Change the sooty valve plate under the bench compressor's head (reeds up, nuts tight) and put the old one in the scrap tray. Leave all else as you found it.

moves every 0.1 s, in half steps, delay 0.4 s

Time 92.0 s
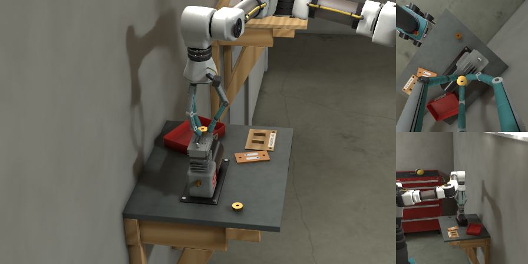C531 R496718623500600500402500479021t500483699i514508699m485508699e552654696

R502498499501338502500i491494497e499514503
R501498497500338500500t500506499
R502498499500340500500
R503498497502340499500e500512500
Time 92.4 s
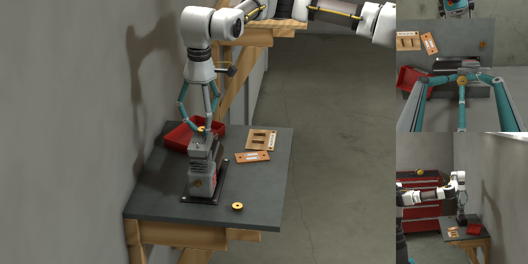C531 R496718623500600500452500412021t500483699i515508699m485508699e551657695

R503498497500340500500
R503498497501338502500
R501498497500338500500e501510502
R502498499500338500500
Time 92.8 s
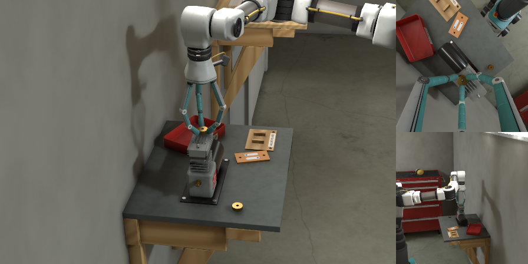C531 R495718623500600500535500406022t500483699i515509699m485509699e551659695

R502498499500338500500i492493497m510498498
R502498499500338500500
R504498499500338500500e497512499
R504498499501346502500
